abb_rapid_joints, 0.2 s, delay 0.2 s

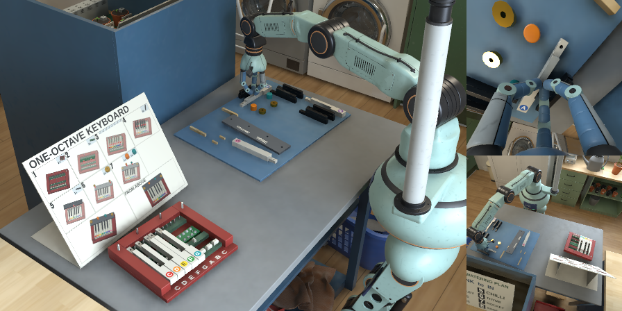R joints 15 74 31 1 71 -11, 681 -182 38, -1 0 -100, 100 -7 -1, 2, tips 0 -13 146, 6 3 147, -6 3 146. Torso joints 320. Base. Camera -393 1410 1140, 48 -66 -59, -80 -59 1
MoveAbsJ [14.8,74.2,31.2,1.0,70.9,-11.0], vmax, fine, tool0;
g_MoveTo 1.7;
Set_thumb [0.0,-13.1,145.8];
Set_index [5.9,3.0,146.7];
Set_middle [-6.0,3.3,146.5];
Set_torso [320.4];
Set_base [0.0,0.0,0.0];

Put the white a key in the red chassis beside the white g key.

MoveAbsJ [14.8,72.8,32.5,1.0,71.1,-11.0], vmax, fine, tool0;
g_MoveTo 0.9;
Set_thumb [0.0,-1.5,140.3];
Set_index [-10.8,-5.9,135.1];
Set_middle [9.5,-5.6,135.1];
Set_base [0.0,0.2,0.0];
